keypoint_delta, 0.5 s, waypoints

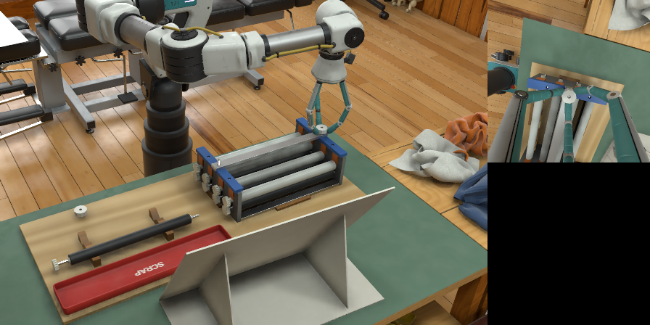R 232 833 1332, 0 100 0, 26 -1 -97, 23, tips 0 -17 199, 16 9 199, -16 8 199. Base. Camera 958, 2 58 81, 100 -4 0

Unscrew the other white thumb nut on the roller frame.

R500499499485500462518500536t500518494i477488491m524490490 B500500500
